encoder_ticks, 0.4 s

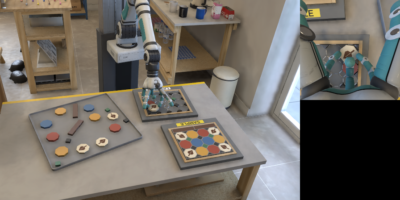R joints 7 26 106 -6 24 154, 672 -90 66, 40 -10 -91, -85 -42 -32, 96, tips 0 -119 127, 111 -36 130, 13 26 148, 12 -17 93, -30 -14 149. Torso joints 511. Base. Camera 1755 -686 969, -72 38 -58, 43 90 6
2133,2342,3257,1979,2323,3799,96,0,-119,127,111,-36,130,13,26,148,12,-17,93,-30,-14,149,511,0,0,2048

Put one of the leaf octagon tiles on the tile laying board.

2134,2344,3256,1982,2320,3796,81,0,-118,127,112,-36,129,4,14,142,12,-17,93,-19,-6,145,511,0,0,2048
